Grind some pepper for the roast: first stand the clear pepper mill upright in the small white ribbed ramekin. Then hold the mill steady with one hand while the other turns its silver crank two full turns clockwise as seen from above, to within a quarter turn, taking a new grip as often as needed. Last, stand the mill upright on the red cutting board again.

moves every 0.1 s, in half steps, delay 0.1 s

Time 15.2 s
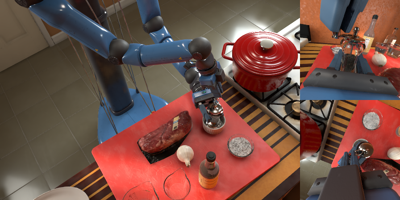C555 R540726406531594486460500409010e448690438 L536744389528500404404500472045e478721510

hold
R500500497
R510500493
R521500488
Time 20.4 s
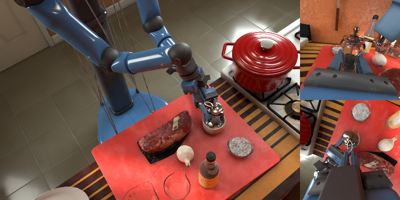C555 R525726402531594486459500409010e438699438 L536744389528500404404499472045e479721510

R556502517
R551502506
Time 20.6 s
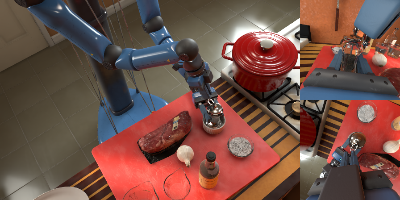C555 R531726406531594486459500409010e442697439 L536744389529499404404500471045e479721510

R539502497
R527500493
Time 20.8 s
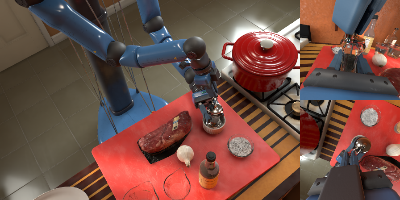C555 R537726406531594486459500409010e446693439 L536744389529499404404500471045e479721510

R514500495
L500502503
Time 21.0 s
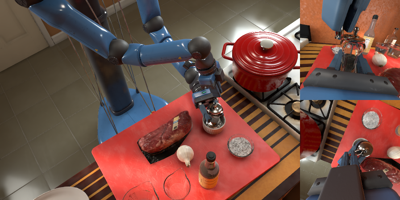C555 R540726406531594486459500409010e448690438 L536744389529499404404500471045e479721510

hold
hold
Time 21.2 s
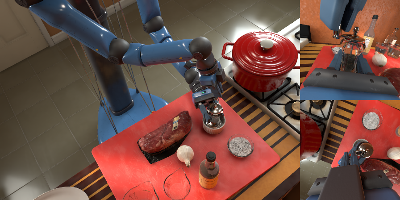C555 R540726405531594486459500409010e449690438 L536744389528499404404500472045e478721510

R500500497499500498526
hold
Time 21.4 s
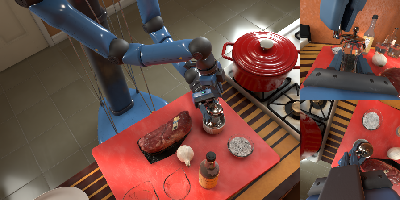C555 R540726405531594486459500409010e448690438 L536744389528499404404500472045e478721510

R500500497500500500500
hold
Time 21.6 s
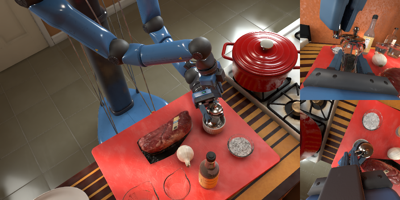C555 R540726405532594486459500409010e448690438 L536744389528499404404500472045e478721510

hold
R500500500
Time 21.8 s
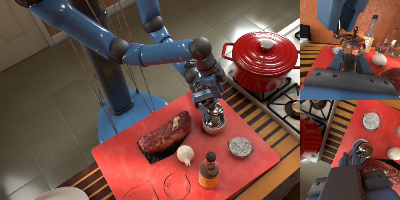C555 R540726405531594486459500409024e448690438 L536744389528499404404500472045e478721510

R501496502
R503472500
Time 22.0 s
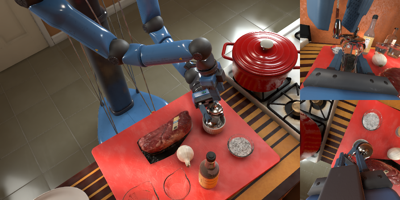C555 R540726405531594486459500409036e448690438 L536744389528499404404500472045e478721510

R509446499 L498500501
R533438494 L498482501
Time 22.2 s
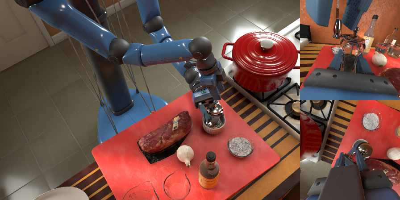C555 R541723405531594486459500409036e449689438 L536744389528499404404500472045e478721510

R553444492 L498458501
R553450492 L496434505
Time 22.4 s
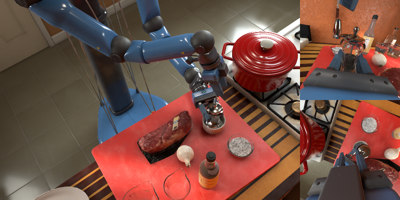C555 R544717404532594486459500409036e453684437 L536743390529500404404500471045e478721511

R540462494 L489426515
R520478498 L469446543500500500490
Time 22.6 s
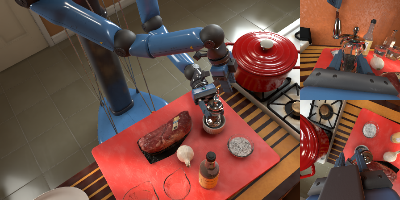C555 R550711403531594486459500409036e458676436 L536736390528500404404500472046e477721513

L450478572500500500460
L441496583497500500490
